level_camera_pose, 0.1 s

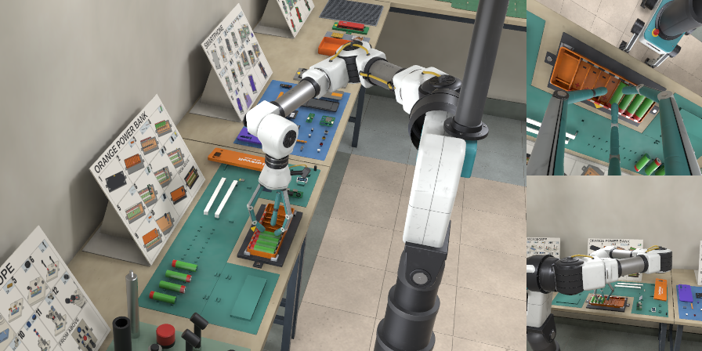R 89 1188 1562, -1 100 0, -30 0 -95, 32, tips 0 -22 199, 20 12 199, -18 12 199. Base. Camera 1227, 3 55 84, 100 -6 0
R522797641499600500470500405032t500500500i500500500m500500500 B500500500

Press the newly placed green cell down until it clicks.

R522800641500600500470500405033t500499500m499500500
